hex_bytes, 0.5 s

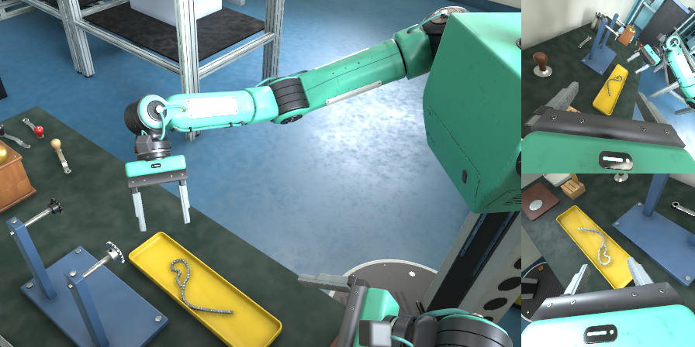R -155 641 566, 20 71 -68, -96 -1 -29, 73. L 70 520 289, -77 46 43, 32 -29 90, 110. Camera 1584, 3 67 74, 100 -5 0

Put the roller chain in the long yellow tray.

9508055667F47FD80246F800800801800800800000
